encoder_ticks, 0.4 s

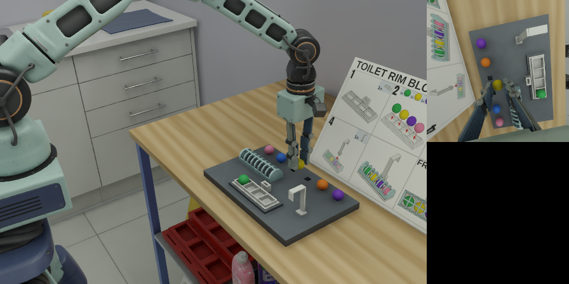R joints -6 59 -23 73 25 53 59, 637 -84 85, 0 0 -100, -99 -15 0, 26. Torso joints 435. Base. Camera 53 -860 693, 36 79 -50, 89 -45 -7
1984,2717,1783,2878,2331,2650,2715,26,435,0,0,2048

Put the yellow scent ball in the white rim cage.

1975,2588,1830,3118,2285,2528,2513,22,435,0,0,2048
